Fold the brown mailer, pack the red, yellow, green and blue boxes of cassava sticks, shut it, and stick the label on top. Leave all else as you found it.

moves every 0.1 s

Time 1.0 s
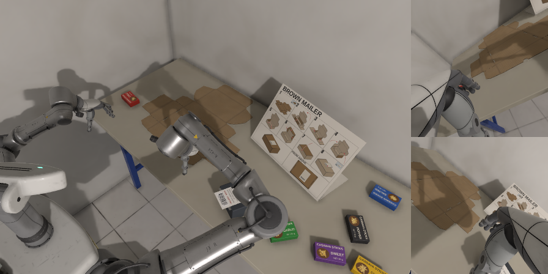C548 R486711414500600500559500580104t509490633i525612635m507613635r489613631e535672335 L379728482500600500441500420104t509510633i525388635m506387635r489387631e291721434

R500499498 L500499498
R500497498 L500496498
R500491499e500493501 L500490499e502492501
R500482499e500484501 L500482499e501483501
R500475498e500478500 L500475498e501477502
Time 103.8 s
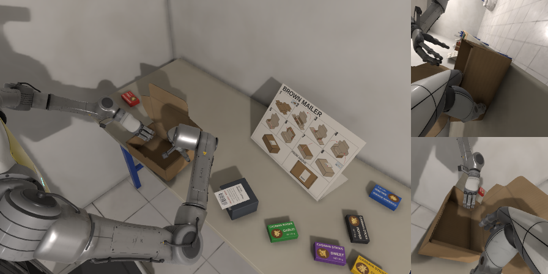C548 R473723435511598514451493587104t509490633i525612635m507613635r489613631e479693327 L426755487547582532433510573003t519448632i525428634m507429634r489429630e310683472

R547492468 L525499504500503500500t496468481
R548492469 L525499504500502499500t495468481
R547492469 L526499503500502499500t495468481
R545493470 L526499504500503500500t495468481
R540493473 L525499504500503500500t495468481
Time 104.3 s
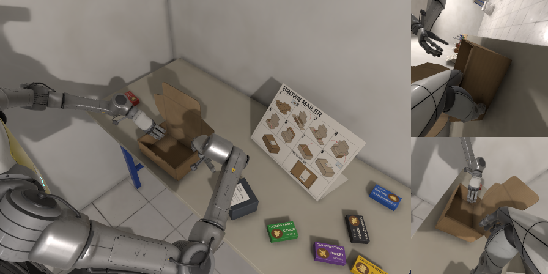C548 R497719420511598514451493587104t509490633i525612635m507613635r489613631e486688313 L440755490548583529437510577003t519448632i525428634m507429634r489430630e324685474

R532495478 L525499504500502499500t495468481
R518497487 L525499504500502499500t495468481
L525499504500503500500t495468480
L525499505t495468480
L525499504500502499500t495468480
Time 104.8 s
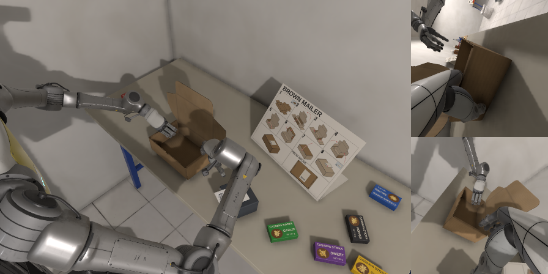C548 R504718415511598513451494587104t509490633i525612635m507613635r489613631e488686309 L454755492549583527440510579003t519448632i525428634m507429634r489430630e338686474

R499499499 L524498503500502499500t495468481
L522498503500502500500t495468481m499514494r501507497
L519499503501502500500t495468481
L515498502t495468480
L508498501500501499500t495468480r500506498
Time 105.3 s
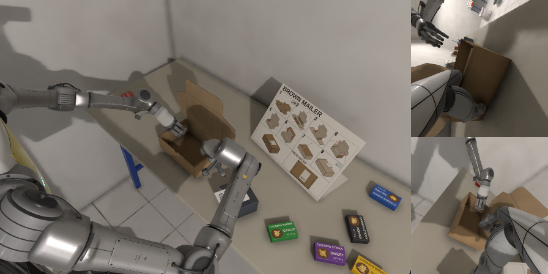C548 R504718415511598513451494587104t509490633i525612635m507613635r489613631e488686309 L464755494550583525443510581003t519448632i525428634m506429634r490430630e351686473

Lt495468481
Lt495468481
Lt495468481
Lt495468481
Lt495468481
L498499499t495468481
R499499498 Lt495468481
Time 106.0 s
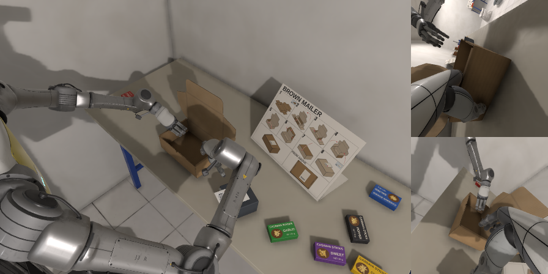C548 R504718415511598513451494587104t509490633i525612635m507613635r489613631e488686309 L464755494551582525443510582003t519448632i525428634m506429634r489430630e352686473

Lt495468481
Lt493475486i500510497m500512495
Lt492480490i500507499m500510496r500505498
Lt493477487i500509497m500511495
L499499499503497499500t492480490i500507498m500509496
L500498499508494498500t492484492i500505499m500508497r500504499
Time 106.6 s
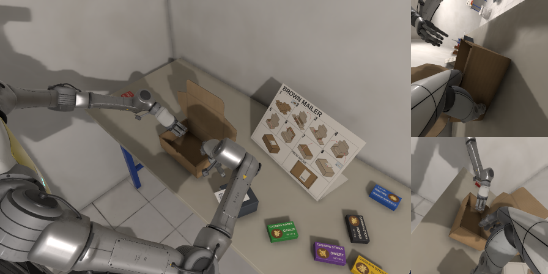C548 R504718415511598513451494587104t509490633i525612635m507613635r489613631e488686309 L464755494550582529441508580004t519448632i526428634m507429634r489430630e351686473

L500498498512491498500t493488495i500501500m500506498r500503499
L501499497513490497500t494491496i500499500m499506498r500502499
L501500498514490497500t494493497i500499500m499505498r500502499
L502500498514490497500t495494498i499498500r500501500e500489508
L502501497513491497500t495495498m500504498e506483512
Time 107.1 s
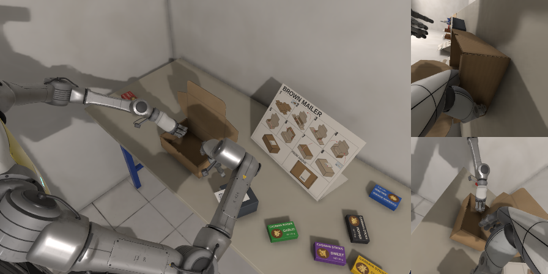C548 R503718415511598513451494587104t509490633i525612635m507613635r489613631e488686309 L464754494545572554428494569007t519450633i525426635m507429634r489429630e347681477

L501500495511494496500t496496499i499501500m500503500r500499500e509483511
L501500493509496496500t496496499m500502500e502503498
L500501498507496498500t496495498i499501500r499499501e495519487
L498504501505496499500t497494498r499498501e498516489
L498507502t497494498
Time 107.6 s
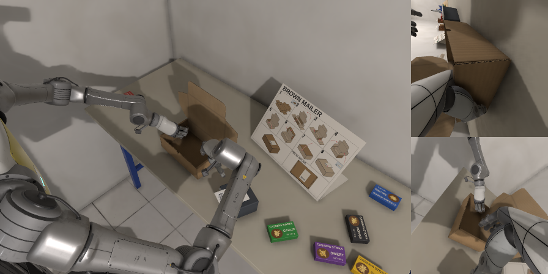C548 R503718415511598513451494587104t509490633i525612635m507613635r489613631e488686309 L465753494542564565422489562008t518451633i524426635m507428635r489427631e347681477

L499509501t497495498m500503499r500501500
R500500501 L499511501t497495498r500501500
L498513501t497495498
L498514501t500494498m500502500
L498515502t500493498
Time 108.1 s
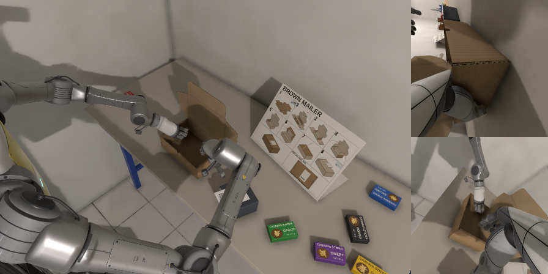C548 R503718415511598514451494587104t509490633i525612635m507613635r489613631e488686309 L465755494541565563422489562008t518452634i524427635m507429634r489427631e349679478

L498512502t500493498
L498504503t500493498
L499499503t500493498
L499499503t500494498
Lt500495498
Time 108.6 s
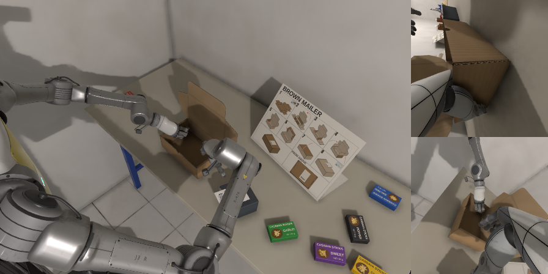C548 R504718415511598513451494587104t509490633i525612635m507613635r489613631e488686309 L465754494541565564422488562008t518451634i524426635m507427635r489427631e348680478

L498500500t500495498r500501500
Lt500495498
Lt500495498
Lt500495498
R499499501501499500500 Lt500495498
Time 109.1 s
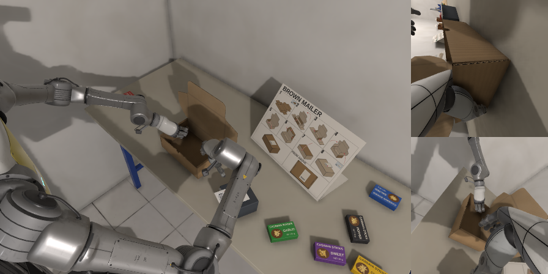C548 R504718415511598513451494587104t509490633i525612635m507613635r489613631e488686309 L465754495541564565422488562008t518451634i524426635m507427635r489428631e348681477

R498498503503498500500 Lt500495498
R497497506506497500500e499502502 Lt500495498
R497497510509496499500e498503501 Lt500495498
R498496512511496499500e496504502 Lt500495498m499503499
R498494515514496498500e494507503 Lt500495498
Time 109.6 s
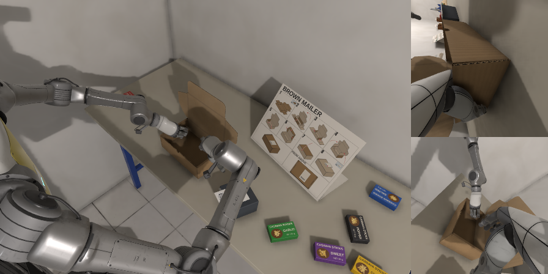C548 R503717420511595528446482582104t509490633i525612635m507613635r489613631e487687309 L465754495541564565422488562008t518451633i524426635m507427635r489428631e347681477

R500491517517496497500e493508502 Lt500495498
R503490518519497497500e492509502 Lt500495498
R507488519521499496500e491510502 Lt500495498
R512485519523502496500e489512502 Lt500495499
R520481517525506495500e488512502 Lt500495499
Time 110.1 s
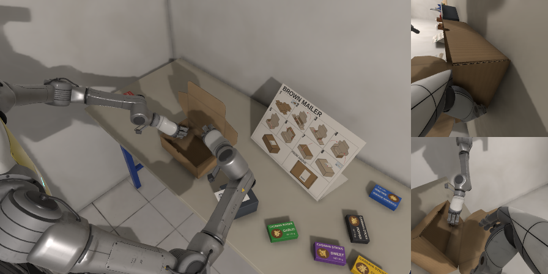C548 R507709432516578560442458570104t509490633i525612635m507613635r489613631e483692309 L465754495541564565422488562008t518451634i524426635m506428635r489428631e347682477

R530479513525510496500e487512501 Lt500495498
R539478507524515498500e488512501 Lt500495498
R548478499522519501500e489511501 Lt500495498
R554478490520521506500e490509500 Lt500495498
R557479483518522510500e492507501 Lt500495498
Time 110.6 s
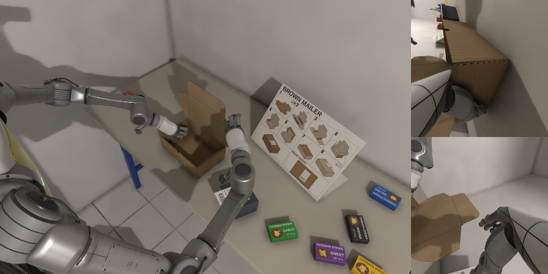C548 R532697433535552578464431562104t509490633i525612635m507613635r489613631e478696308 L465754495541564565422488562008t518451633i524426635m506428635r489428631e347681477

R559482477516522514500e494505501 Lt500495498
R560488472515522518500e496504501 Lt500495499
R559494468514522521500e497503501 Lt499496499
R557503465513521523500e497503501 Lt499495499
R554512463511520524500e497503502 Lt499495498
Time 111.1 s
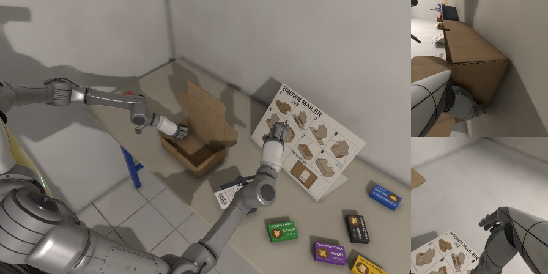C548 R563694417545548575514413547104t509490633i525612635m507613635r489613631e477697307 L465754495541564565422488562008t518451634i524426635m506428635r489428631e347681477

R548522462510518526500e497503502 Lt499495498
R540530464509516527500e497503502 Lt499495498
R532536467507514528500e497502502 Lt499496498
R522540472506511529500e497502502 Lt499496498
R513541477506508530500e498502502 Lt499495498
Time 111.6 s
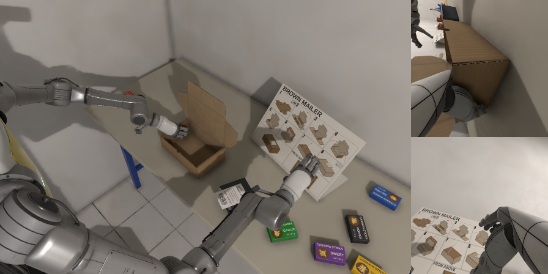C548 R580713400535558573564428526104t509490633i525612635m507613635r489613631e476698305 L465754495541564565422488562008t518451633i524426635m506428635r489428631e347681477

R504542483506505529500e498502503 Lt499495499
R496540488504502527500e500500503 Lt499495499
R490537493500497524500e503497503 Lt499495499
R485531497492489518500e510492504 Lt499495498
R483522497483480509500e516486505 Lt499496498
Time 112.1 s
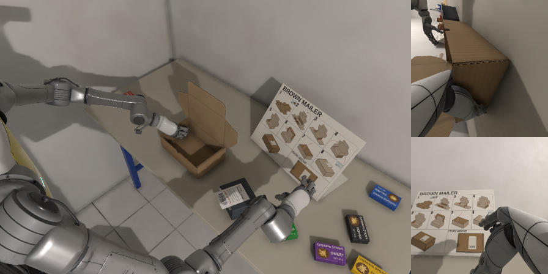C548 R575733396504568573586460533104t509490633i525612635m507613635r489613631e477697305 L465754495541564565422488562008t518451634i524426635m506428635r489428631e347681477

R484512492476474499500e520481506 Lt499496498
R488504486474471491500e522477506 Lt499496498
R492498480474469487500e523476506 Lt499495499
R494494476476469486500e522476507 Lt499496499
R496492472478470487500e520477507 Lt499496499
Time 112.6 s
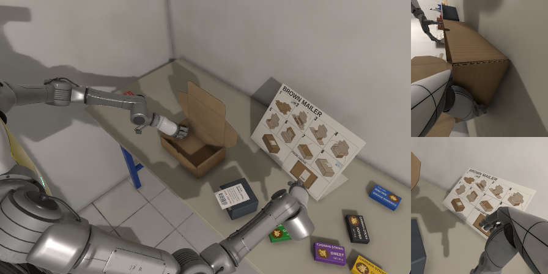C548 R569736386491593535548474584104t509490633i525612635m507613635r489613631e486688306 L465754495541564565422488562008t518451634i524426635m506428635r489428631e347681477

R498490471481472489500e519477508 Lt499495498
R499488472484474490500e517479508 Lt499496498
R499487474486476492500e515480508 Lt499496498
R499487476488478494500e514480508 Lt499496498
R499488478490481495500e512483507 Lt499496499
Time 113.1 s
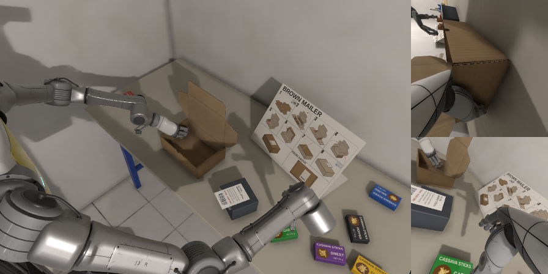C548 R569731372496600508504492600104t509490633i525612635m507613635r489613631e493679307 L465754494542564565422488562008t518451633i524426635m506428635r489428631e347681477

R499488481493484496500e509486506 Lt498496499
R499490485494488497500e508488506 Lt498496499
R499492489495491498500e506490507 Lt498496498
R499495493497495499500 Lt498496498
Lt498496498
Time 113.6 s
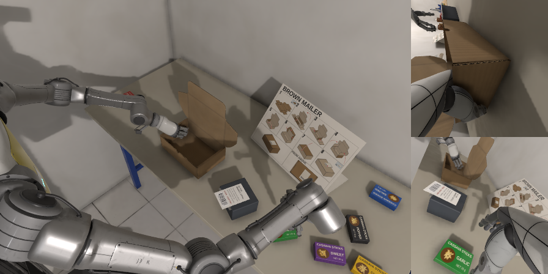C548 R569728365500600501487499599104t509490633i525612635m507613635r489613631e495676307 L465754495542564565422488562008t518451633i524426635m506428635r489428631e347681477

R499498499 Lt498496499
Lt498496499
Lt498496499
Lt498496499
Lt498496499
Lt498496498
R498498500500499500500 Lt498496498
Lt498496498
R498498501 Lt498496499
Lt498496499
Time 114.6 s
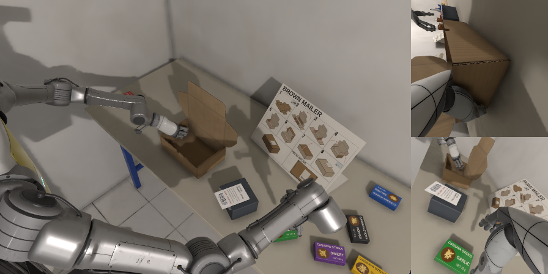C548 R569728365500600500486500599104t509490633i525612635m507613635r489613631e496675307 L465754495542564565422488562008t518451633i524426635m506428635r489428631e347681477

Lt498496499
R498501500t501505501i500496501m500498500r500498500 Lt498497499m500502499
R495513500t501508501i500493501m500495500r500495500 Lt500499500m500501500
R493524499r500495500 Lt500501500m500499500r500499500
R492530500t501504500i500496500m500495500r500495500 L498501500i500499500
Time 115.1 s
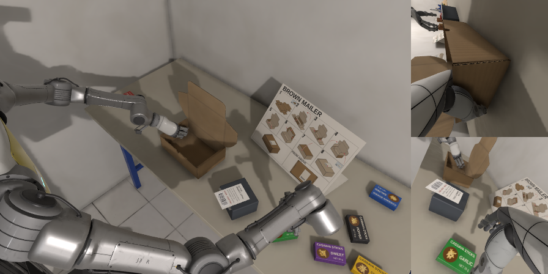C548 R568733366499600500486500599094t510497634i525606636m507609635r489609631e495677308 L465754494542564565422488562009t518452634i524426635m506427635r489428631e347681477

R493530500499499499500t501504500i500497499m500495500r500495500 L498500500t500501500i500498500m500499500r500498500
R493529500t501504500m500495500r500495500 Lt500501500m500498500r500498500
R494527500t501504500i500496500m500495500r500495500 Lt499504500i500496500m500496500r500496500
R495524499t501504500i500494500m500495500r500495500 L498500499t498512499i500492500m500493500r500493500
R497522500t501504500i500494500m500495500r500495500 Lt497522499i500489501m500490500r500491500
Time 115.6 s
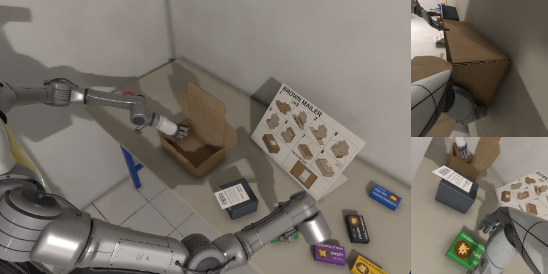C548 R565748365500600499485501599082t511503634i525600635m507601635r489601631e493680312 L465754495542563565422488562019t517457634i524422635m506423635r488423631e347682477

R498519500t501504500i500495500m500495500r500495500 L499500499t495530498i501487501m500489500r500489500
R498515500t501504500i500495500m500495500r500495500 L498496499t496523499i501487500m500489500r500489500
R498508500t501504500i500494500m500495500r499495500 L495483496t498514500i500488500m500489500r500489500
Rt501504500i500495500m500495500r499495500 L491469492t499508501i500488500m500489500r500489500e485497504
R497497499t501504500i500495500m500495500r500495500 L489457490t499507501i500489500m500489500r500489500e482493506
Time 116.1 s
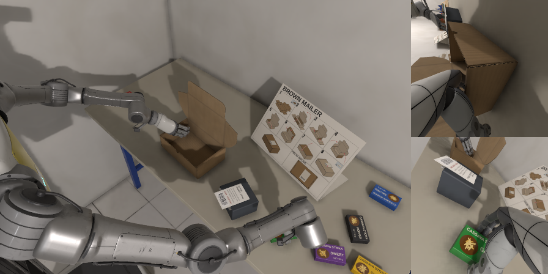C548 R566755366500600499485501599067t512509634i525591635m507594635r488593631e494678317 L463748493542563565422488562068t512487633i525402635m506405635r488406631e343682477

Rt501504500i500495500m500495500r500495500 L488452489t498509501i500489500m500489500r500489500e482490507
Rt501504500i500495500m500495500r500495500 L489451490t498510500m500489500r500489500e485488508
Rt501505500i500495500m500495500r500495500 L488457493499500498500t498511500i500494500m500489500r500489500e486489507
Rt501504500i500495500m500495500r500495500 L485476504496498493500t498511500r500492500e479494503
Rt500499500i499500500m500495500r500495500 L481493514493496487500t498511499e473498499
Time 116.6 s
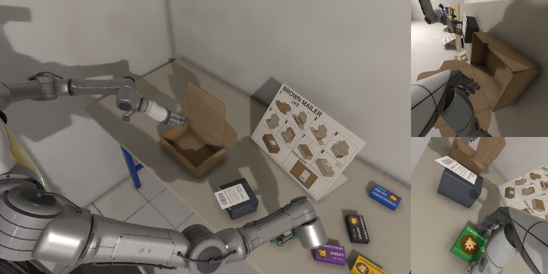C548 R566755366500600499485501599056t512513634i525585635m506586635r489586631e494678317 L457726490545562564421493561099t510503634i525388635m506388635r488388632e332678480

Rt500499500i500501500m500495500r500495500 L478503520492495484500i500499500e472497499
Rt500505500i500498500m500499500r501500500 L478503521492494483500e476492502
Rt501515499i500493499m500499499r500499500 L478504521492494483500
Rt502523497i499488498m500498499r500499500 L478504521492494483500
Rt502522497m500495499 L478504522493494483500
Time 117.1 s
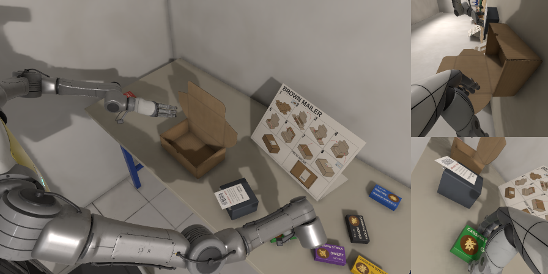C548 R565755366500600499485501599053t513515634i525584635m506585635r489585631e493678317 L447728500556557560418525552104t509510633i525388635m506388635r488387631e319673481

Rt501521497i499487499m500493499r500497500 L478503521493494484500
Rt501521497i499487498 L479503520494492486500
Rt501521497 L481503518496490490500
Rt501521497r500496499 L487502511498493495500
Rt501521497i499488498 L495500504500497498500
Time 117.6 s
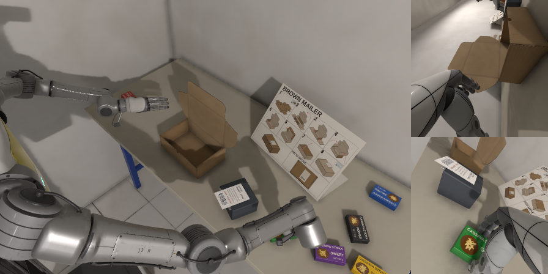C548 R565755366500600499485501599052t513515634i525583635m507584635r489584632e493678317 L438729510559551562420545539104t509510633i525388635m506388635r488387631e313673479

Rt501522496
Rt501522496r500497500
Rt501522497
Rt501522497
Rt501522497
Rt501522496
R498498499t501522496 L499499499
Rt501522496
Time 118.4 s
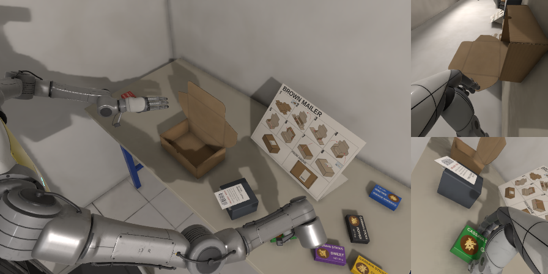C548 R565755366500600499485501599052t513515634i525583635m507584635r489584632e493678317 L438729510559550563420546538104t509510633i525388635m506388635r488387631e312674479

Rt501521497
Rt501521497
R498492499t501522497 L495500503500495500500
R498483499t501522497 L489501510500488500500
R498473499t501522497 L485501515500483500500
R498467498t501522497 L483500517501481500500
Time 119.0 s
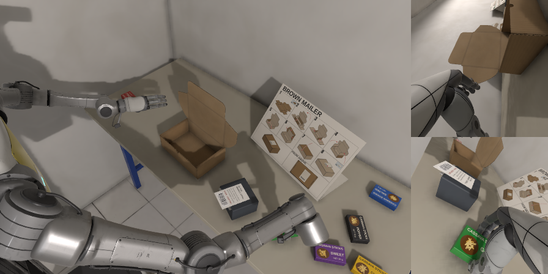C548 R565749366500600499485501599052t513515634i525583635m507584635r489584632e493680312 L435730515549551570415546527104t509510633i525388635m506388635r488387631e309685470

R498472498t501522496 L483500516501481500500e511574421
Rt501522496 L483500515501483499500e524566420
R500497499t501522496r500497499 L484502515501484499500e524541445
Rt501521496r500498500 L483504516500483501500e510512485
Rt501521497r500498500 L482503519497483502500e500495510
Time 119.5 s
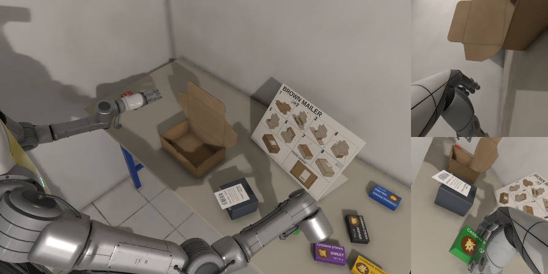C548 R565743365500600499485501599052t513515634i525583635m507584636r489581631e492680309 L425731524527552581411546501104t509510633i525388635m506387635r488387631e314709442

Rt501521497r500498500 L480502521491486501500e494484524
Rt500521497r500497500 L479500522486490501500e489475534
Rt500521497 L479499521483493501500
Rt500521497 L480500521482494501500
Rt500521497 L481500522482494501500
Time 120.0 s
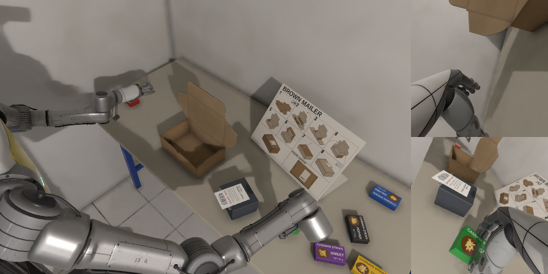C548 R565742365500600499485501599052t513515634i525583635m507584636r489580632e492680309 L415733534513571570412540475104t509510633i525388635m506387635r488387631e307696458

Rt500521496r500497499 L481500522482494501500
Rt500521496 L480499521482494501500
Rt500521497i500489498 L480499521481494501500
Rt500521497 L480500521481494501500
Rt500521497 L480500522481494501500
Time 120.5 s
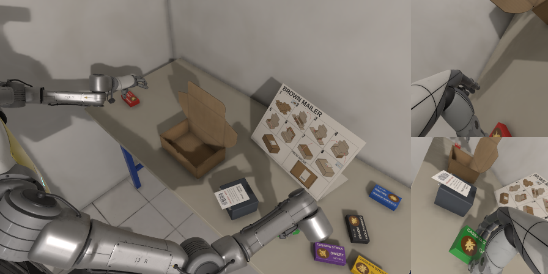C548 R565742365500600499485501599052t513515634i525583635m507584636r489580631e492680309 L405735545505590544415527455104t509510633i525388635m506387635r488387631e304678473

Rt500521497 L480500522482494501500
Rt500521496 L480499522482494501500
Rt500521496 L481500521482495501500
Rt500521496 L481499521482495500500
Rt500521497 L483499519484495500500
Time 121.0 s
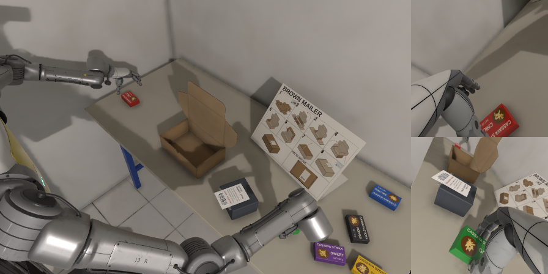C548 R565742365500600499485501599052t513515634i525583635m507584636r489580631e492680309 L396736555501599516419511442104t509510633i525388635m506387635r488387631e307658485

Rt500521497 L485499516487495501500e520474515
Rt500521497 L491499509492497501500
Rt500521497 L496498502
Rt500521497 L499498498499499500500
Rt500521497
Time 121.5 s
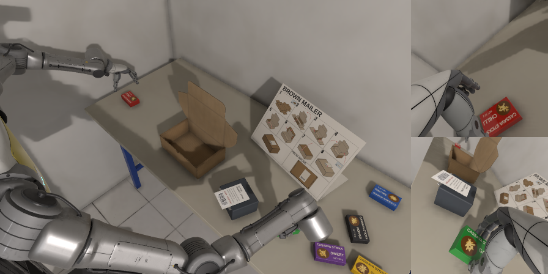C548 R565743366500600499485501599052t513515634i525583635m507584636r489580631e492680309 L391736560500600500423500436104t509510633i525388635m506387635r488387631e311650489

Rt500521497 L500499498
Rt500521497
Rt500521497
R500500499t500521497
Rt500521497
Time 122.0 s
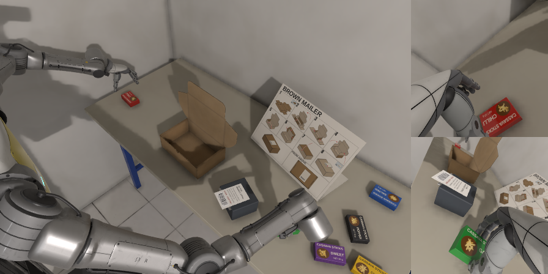C548 R565743366500600499485501599052t513515634i525583635m507584636r489580631e493680309 L391736560500600500423500436104t509510633i525388635m506387635r488387631e311650489

Rt500521497
Rt500521497
Rt500521497
R498490500t500521497 L500502498t501494501i500503500m500503500r500503500
R496472501t500521497 L502511495t501492501i500504500m500505500r500505500
R487461505t500521497 L503518493500499500500i500503500m500505500
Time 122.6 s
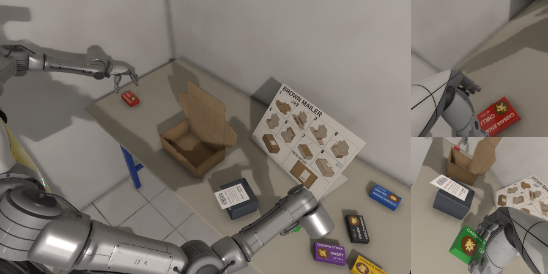C548 R565735366501600499485501599052t513515634i525583635m507584636r489580631e492680307 L392740559500600500423500436095t510504634i524395637m506391635r488391631e312652488

R471465512501498500500t500521497 L503521493t501495500i500499499m500505500r500505500
R458475518501495500500t500521497 L502520495t501496500m500505500r500505500
R451483522500492501500t500521497 L502519496500499500500t501495500m500505500r500505500
R449487524500491501500t500521497 L501516498t501495500i501491497m500505500r500505500
R449489524500491501500t500521497 L500515499t501495500m500505500r500505500
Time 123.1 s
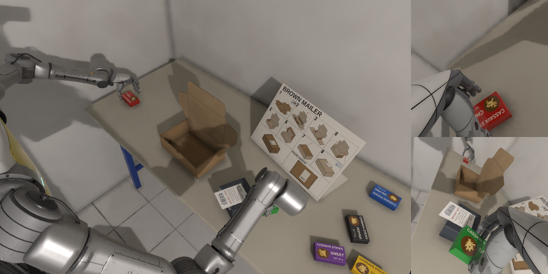C548 R542725377502600499475501597052t513515634i525583635m507584636r489580631e485688300 L393750558500600500424500435084t511497634i525395637m506399635r489398631e316659487

R449489523500491502500t500521497 L500514499t501495500m500505500r500505500
R449489523501490502500t500521497 L500513498t501495500i500494498m500505500r500505500
R449490525501490501500t500521497 L500509498t501495500m500505500r500505500
R450490526500491501500t500521497 Lt501495500m500505500r500505500
R453492531500491501500t500521497 L499499499t501496500m500505500r500505500
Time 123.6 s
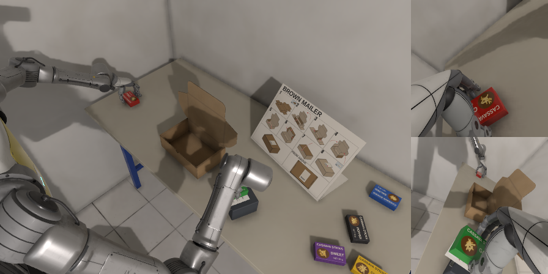C548 R517719390501600499459501591052t513515634i525583635m507584636r489580631e480694302 L393755558500600500424500435074t512489634i524392636m506406635r489406631e318663486

R459495537500490501500t500521497e496505530 Lt501496500m500505500r500505500
R465498543500490501500t500521497e497503538 Lt501496500m500505500r500505500
R472501548500491501500t500521497 Lm500505500r500505500
R478503550501491501500t500521497m500493498 Lt500497500m500505500r500505500
R481505551501491500500t500521497 Lt500497500m500505500r500505500
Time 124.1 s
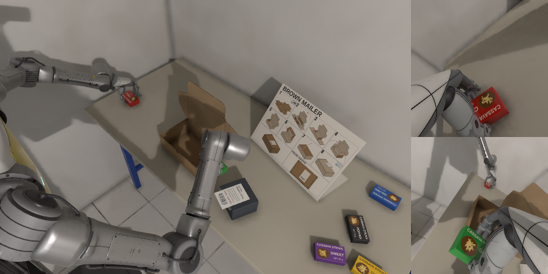C548 R502720412500600499446501584052t513515634i525583635m507584636r489580631e479695320 L393755558500600500424500435067t513485634i524392636m506413635r489413631e318663486

R482505551501491500500t500521497 Lt500499500i500497499m501500500r500493500
R482505551501491500500t500522497 Lt500491499i500502500m500501499r500491500
R482505551501492500500t500522497 Lt501483498i500506502m500503499r500492500
R482506551501493499500t500522497 Lt501481498i500507502m500506499
R483511549501496499500t500522497 Lt500484498i500505501m500510499r500503500
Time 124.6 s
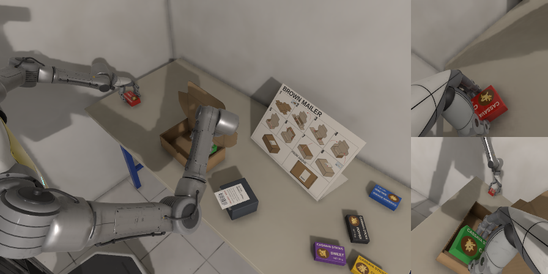C548 R492724442500600499433501574052t513515634i525582635m507584635r489580631e478687345 L393755558500600500424500435058t514478634i524399638m506410636r489405632e318663486

R484521544501498500500t500522497e490482541 Lt500487498m500513498r500503500
R488534533t500522497e490486532 Lt500488498i500502500m500515498
R493544519t500522497e487493524 Lt500488498r500503500
R497548508t500522496 L500494497t500488498
R499543501t500522496 L500486497t500486497i500498499m500514497
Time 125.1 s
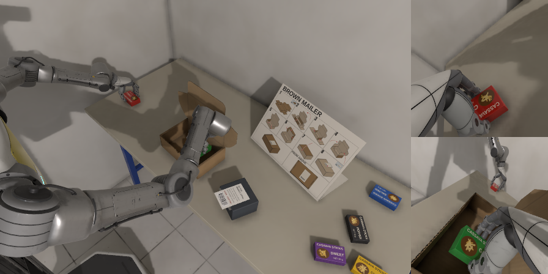C548 R488742455500600499432501573052t513515634i525582635m507584635r489580631e472682361 L393755558500600500424500435055t514479634i524406639m507411636r489409632e317663486

R500534498t500522496 L500475498t500485497m500514497r500500499
R500526497t500521497 L499467498t500484497r500499500
R500517497t500521497 L499470498t500485497
R500510496t500522497r500499501 L500483498t499485497
Rt501522497m499494499 Lt499485497i501496499r500502500
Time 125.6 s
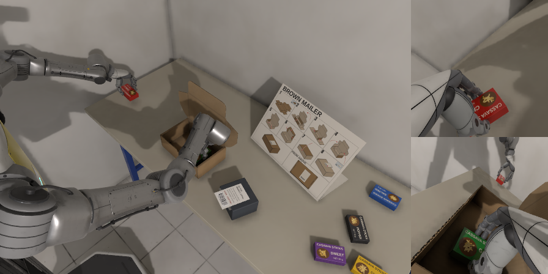C548 R488752456500600501432499573052t513514634i526582635m507583635r489580630e468681365 L392742558500600500424500435054t514479634i524407639m507411636r489409632e313656487

Rt501522497 L502499499t499485497
Rt501522497r500499501 Lt499485497r500501500
Rt502522497 Lt499485497r500498500
Rt502522497 Lt499485497
Rt502522497 Lt499485497r500499500
Rt502522497 L502499499t499485497r500502500
Rt502522497 Lt499485497
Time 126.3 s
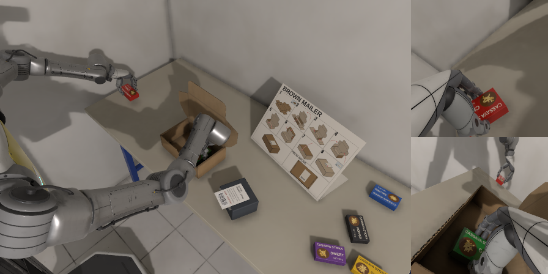C548 R488752456500600502432499573052t513514634i526582635m507583635r489580630e468682364 L392742558500600500424500435054t514479634i524407639m507411636r489409631e313656487

Rt502522497 Lt499485497
Rt502522497 Lt499485497r500499500
Rt502522497 Lt499485497r500498500
Rt501518498i499492499m500495499 L501497499t499485497
Rt500507500i499497500m500498500 L500481498t498485497r500500499e496487503
R500506497t500499500i500501500m500501500r500501500 L500464494t498485497r500502500e488475504
R500505496 L498464477500506500500t498485497
